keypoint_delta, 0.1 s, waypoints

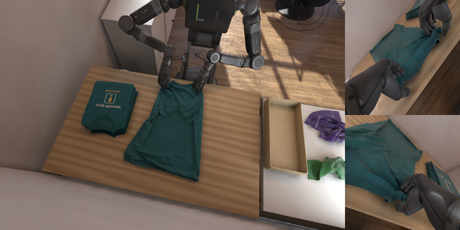R -48 1049 708, -2 100 -7, -28 -7 -96, 42, tips 15 18 124, 21 75 125, 4 75 125, -12 76 122, -27 78 109. L 161 1048 685, -6 99 -8, 56 10 82, 43, tips 15 -18 124, 21 -76 125, 4 -76 125, -12 -76 122, -27 -78 109. Base. Camera 1070, -1 92 40, 100 1 0

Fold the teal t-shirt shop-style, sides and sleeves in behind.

R500482501t500499500i500500500m500500501r500499500l499499501 L501482502502501503497500496t500500500i500499500m500500500r499499501l500500500 B500500500
